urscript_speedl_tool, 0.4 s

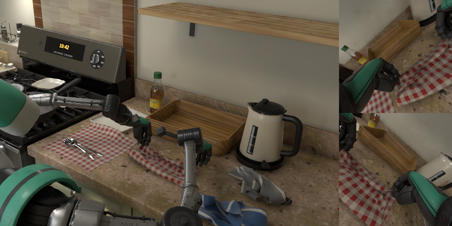R 110 678 1065, 1 99 17, 39 -16 91, 0, tips 17 46 121, 22 58 125, 4 54 124, -12 52 122, -28 54 109. L -69 675 1182, 12 99 5, -68 12 -72, 0, tips 16 -46 121, 23 -57 125, 4 -53 124, -12 -51 122, -27 -53 109. Base. Camera 1638, 2 42 91, 100 -4 0

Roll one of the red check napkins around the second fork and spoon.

speedl(in_tool([0.011, -0.054, -0.029, -0.09, 0.00, 0.00]), a=5) # right
rq_move(255) # right
set_thumb([0.000, 0.000, 0.000]) # right
set_index([0.000, 0.000, 0.000]) # right
set_middle([0.000, 0.000, 0.000]) # right
set_ring([0.000, 0.000, 0.000]) # right
set_little([0.000, 0.000, 0.000]) # right
speedl(in_tool([0.010, 0.042, -0.031, 0.16, 0.00, 0.00]), a=5) # left
rq_move(255) # left
set_thumb([0.000, 0.000, 0.000]) # left
set_index([0.000, 0.000, 0.000]) # left
set_middle([0.000, 0.000, 0.000]) # left
set_ring([0.000, 0.000, 0.000]) # left
set_little([0.000, 0.000, 0.000]) # left
set_base([0.000, 0.000, 0.000])
